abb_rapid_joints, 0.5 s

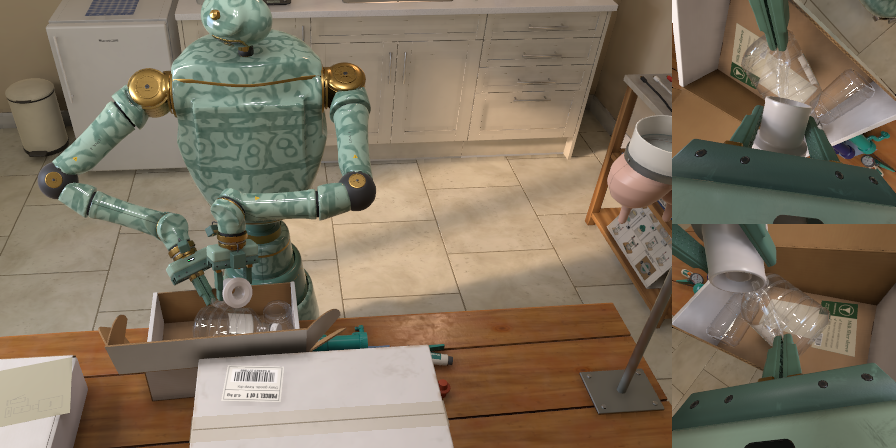R joints 50 53 -100 123 -5 -52 94, 390 -118 113, 66 46 -59, 58 -82 1, 1. L joints 73 6 -91 96 81 -105 -31, 439 -51 182, 34 -4 -94, -38 91 -18, 57. Torso joints 388. Base. Camera 1565 87 1285, -78 7 -63, 8 100 1
T_ROB_R: MoveAbsJ [49.8,52.7,-99.9,122.8,-4.6,-51.7,94.1], vmax, fine, tool0;
T_ROB_R: g_MoveTo 1.4;
T_ROB_L: MoveAbsJ [73.5,6.0,-91.2,95.9,81.4,-104.9,-31.3], vmax, fine, tool0;
T_ROB_L: g_MoveTo 56.6;
Set_torso [388.1];
Set_base [0.0,0.0,0.0];

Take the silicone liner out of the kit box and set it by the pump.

T_ROB_R: MoveAbsJ [49.9,52.7,-100.0,122.8,-4.3,-51.8,94.0], vmax, fine, tool0;
T_ROB_R: g_MoveTo 0.0;
T_ROB_L: MoveAbsJ [75.0,6.7,-90.6,97.3,83.6,-106.3,-30.5], vmax, fine, tool0;
T_ROB_L: g_MoveTo 54.7;
Set_base [0.2,0.2,0.0];
